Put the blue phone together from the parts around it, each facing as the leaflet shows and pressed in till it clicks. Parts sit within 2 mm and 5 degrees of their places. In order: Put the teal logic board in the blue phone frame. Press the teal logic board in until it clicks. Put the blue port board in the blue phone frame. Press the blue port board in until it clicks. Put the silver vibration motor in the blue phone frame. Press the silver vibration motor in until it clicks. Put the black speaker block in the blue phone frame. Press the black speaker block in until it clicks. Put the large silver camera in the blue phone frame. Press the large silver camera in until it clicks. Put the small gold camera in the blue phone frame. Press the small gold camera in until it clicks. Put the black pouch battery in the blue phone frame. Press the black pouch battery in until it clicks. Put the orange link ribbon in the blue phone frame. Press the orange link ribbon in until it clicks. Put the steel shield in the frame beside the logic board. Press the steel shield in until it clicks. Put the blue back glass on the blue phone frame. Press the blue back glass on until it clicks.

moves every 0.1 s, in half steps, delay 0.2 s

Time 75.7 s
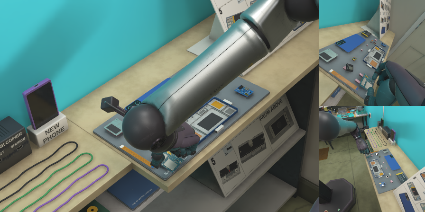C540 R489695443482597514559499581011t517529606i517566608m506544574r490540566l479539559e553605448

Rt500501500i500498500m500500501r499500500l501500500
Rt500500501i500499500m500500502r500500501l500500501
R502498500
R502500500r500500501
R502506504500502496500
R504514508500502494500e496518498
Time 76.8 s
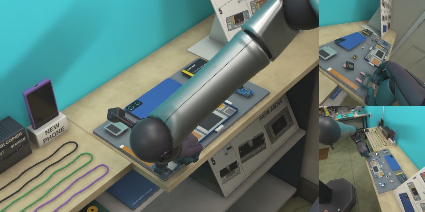C540 R489700444483597515559497581009t517530606i518564608m506544574r490540566l478539559e552609448

R502500500
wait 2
Rt500505500i501495500
hold
Ri500495500
Rt500502500i499500500
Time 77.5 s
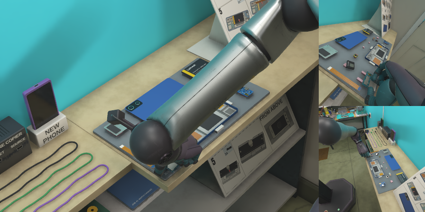C540 R489701445483597516559497581004t517533606i518560608m506544574r490540566l478539559e552609448

Ri500501500
Rt500502500
Rt500502500
Rt500503500
Rt500503500
hold
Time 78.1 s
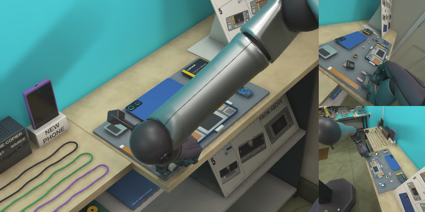C540 R489701445483597516559497581000t517537607i518560608m507544574r490540566l478539559e552609448

hold
Rt500503500
Rt500503500
Rt500501500
Rt500500499i500497499m500500499r500500499l501500499
Rt500502500i500495500m499500500r501500500l501500500
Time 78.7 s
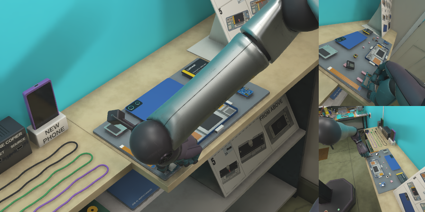C540 R489701445483597516559497581000t518542607i518560608m507544574r490540566l478539559e552609448

Rt500502500r501500500
Ri501495500r500500501l500500501
R502498498i501495500r499500500
R502494498t500499500i500497500
R502492498t500503498i500498498m501500499r500500499l500500499
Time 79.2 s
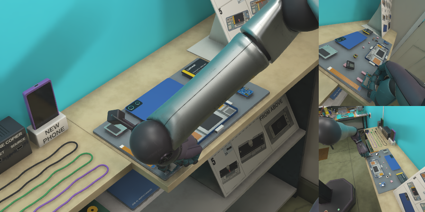C540 R489701445483597516559497581000t518542607i519555608m506544574r490540566l479539560e552609448

R502488500i500498498m501500497r500500497l500500497
R502486500m500500497
R502484500m500500497r500500497l501500498
R502488500m500500497r500501498l501501498
Rr500501498
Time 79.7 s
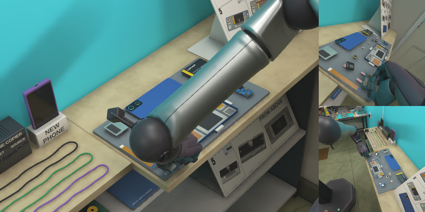C540 R489699445483597516559497581000t517543606i519554608m506544571r490540563l478539557e552608448

hold
hold
R500492500504480498500t500501499i500499499
R500488500508460494500t500494501i499505500m500500502r500500502l500500502
R500488502512440491500t500487500i499511500m500500505l500499503
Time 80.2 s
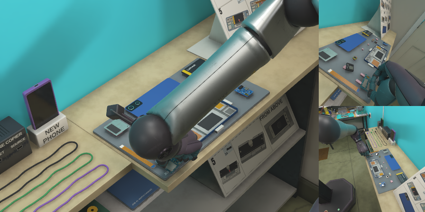C540 R489697445483597516557497582000t517543606i519554608m507544569r490541561l479540555e552607448

R500494502513430489500t500486501i498512500m500500505r500500502e516456503
R500498502515424489500t500489501i499508500m500500502r500500502l500499502
R500500502515424489500t500495500i500503500m500500501r500500502
R498498502515424489500r500500502l500500501e524458501
R498498502513424489500
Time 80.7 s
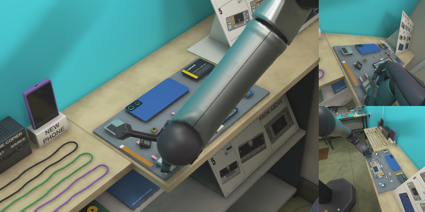C540 R488696445482597517507484599014t517527607i517567608m507544574r490541565l479539559e555596448

R498498502513424489500
R500498502513424489500
R498498500515424489500
R498498502515424489500e536464498
R498498502515424489500
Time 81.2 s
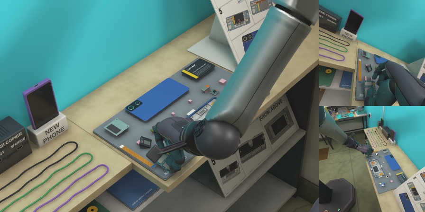C540 R487696446481597517450476583014t517527607i518567608m507544574r490541566l478539559e561586448

R498500504515424489500
R498498504515424489500
R498498504515424489500
R498498502515424489500
R498498502515424489500
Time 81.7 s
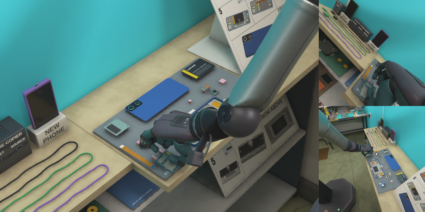C540 R486696447480596518408475531014t517527607i518567608m507544574r490541566l478539559e569580447

R498498502515424489500
R498498504515424489500
R498498506515424489500
R498498508517426489500e604640507
R499496510517426489500e566626499
